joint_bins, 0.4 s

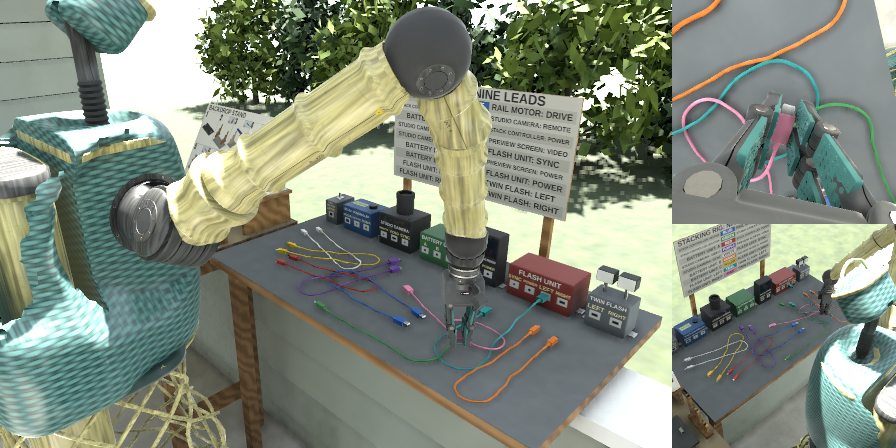R joints 152 46 -12 120 -66 -35 -20, 544 -516 58, 0 0 -100, -70 72 0, 17. Torso joints 659. Base. Camera -338 -1051 739, 64 67 -38, 71 -70 -2

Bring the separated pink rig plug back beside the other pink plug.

122 93 135 139 156 146 230 1 128 128 128 128
